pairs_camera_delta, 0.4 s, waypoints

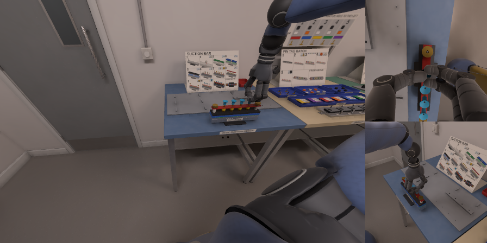R 350 -113 635, 1 78 62, 10 62 -78, 0, tips 0 -10 157, 15 5 159, -15 5 160. Base. Camera 428, 0 -78 -63

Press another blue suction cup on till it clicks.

position x=-37 y=-4 z=-8 thumb thumb_x=+0 thumb_y=+1 thumb_z=+0 index index_x=+0 index_y=+0 index_z=+1 middle middle_x=+0 middle_y=+1 middle_z=+0
